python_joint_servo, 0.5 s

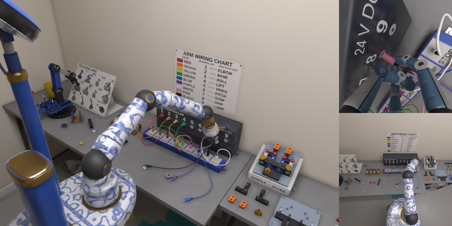R joints -10 63 -43 70 63 43 133, 732 -140 916, 43 -3 -90, -90 4 -43, 15, tips 0 28 101, 9 3 144, -8 4 144. Torso joints 576. Base. Camera -372 -681 1841, 67 52 -53, 62 -79 1
arm.servo_j([-0.169, 1.096, -0.757, 1.230, 1.107, 0.751, 2.324])
arm.gripper.move(0.015)
arm.move_thumb(0.000, 0.028, 0.101)
arm.move_index(0.009, 0.003, 0.144)
arm.move_middle(-0.008, 0.004, 0.144)
torso.move(0.576)
base.move(0.000, 0.000, 0.000)

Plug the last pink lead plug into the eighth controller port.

arm.servo_j([-0.150, 1.146, -0.767, 1.125, 1.092, 0.780, 2.388])
arm.gripper.move(0.017)
arm.move_index(-0.011, -0.003, 0.132)
arm.move_middle(0.010, -0.004, 0.131)
